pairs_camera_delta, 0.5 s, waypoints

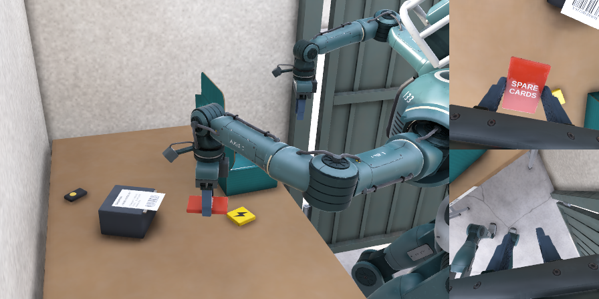R 245 -119 1593, -2 88 47, 2 -47 88, 41. L -38 122 1121, -3 88 47, 4 -46 88, 59. Base. Camera 756, 1 -89 -47

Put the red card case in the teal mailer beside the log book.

R: position x=+0 y=+1 z=+0 | L: position x=+144 y=-50 z=+101 rotation rx=+0.4 ry=-7.2 rz=-4.2 grip=-3 | base forward=+0 left=+0 turn_left=+0.0
